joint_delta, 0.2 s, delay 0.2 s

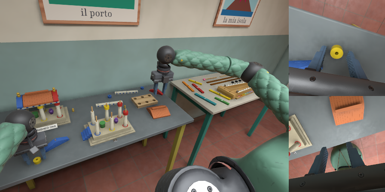R joints 96 18 -82 105 -83 97 -102, 657 124 211, 0 0 -100, 18 -98 0, 42. L joints 119 109 -119 118 81 -93 31, 453 711 21, 0 0 -100, -34 94 0, 46. Torso joints 470. Camera -58 411 651, 82 -23 -53, -21 -97 9

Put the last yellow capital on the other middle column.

L496499496499498508500460
